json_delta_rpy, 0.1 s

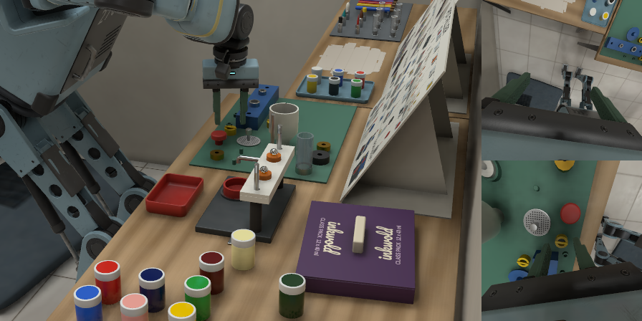R 429 -185 41, -1 0 -100, -95 -32 1, 41. L 353 238 356, 0 0 -100, 0 -100 0, 110. Camera 849 -1649 703, -23 86 -45, 96 26 1

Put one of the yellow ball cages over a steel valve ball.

{"right": {"position": {"x": -0.4, "y": 0.1, "z": -6.6}}}
